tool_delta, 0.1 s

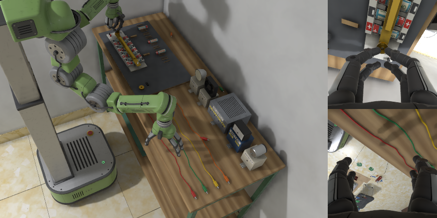R 70 1114 681, 6 99 -10, 92 -9 -38, 126, tips 18 -74 147, 18 74 147, -18 74 147, -18 -74 147. L -220 1126 1488, 0 100 0, -73 0 -69, 7, tips 18 12 147, 18 -11 147, -18 -11 146, -18 12 147. Base. Camera 1206, 5 78 62, 100 -6 0

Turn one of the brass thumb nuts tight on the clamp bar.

R500500500 L503508501500500441500t500500500i500500500m500500500r500500499 B500500500
